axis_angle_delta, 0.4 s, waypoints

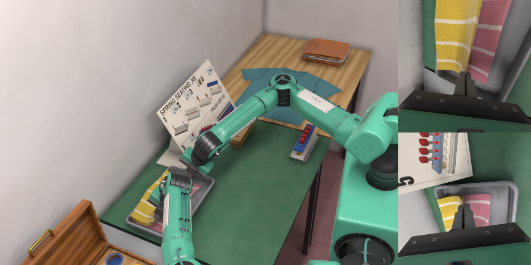R 680 -183 57, 46 -7 -89, -88 12 -46, 3. L 708 26 56, 46 -6 -89, -88 12 -46, 2. Base. Camera 171 901 1200, 30 -73 -62, -94 -33 -6

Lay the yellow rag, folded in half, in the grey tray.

right position: -3.2 0.5 -3.2; rotation: -0.02 0.99 -0.14 0.3; gripper: 0.6
left position: -3.4 0.5 -3.2; rotation: 0.65 0.76 0.05 0.2; gripper: 0.0
base: 0.0 0.0 0.0
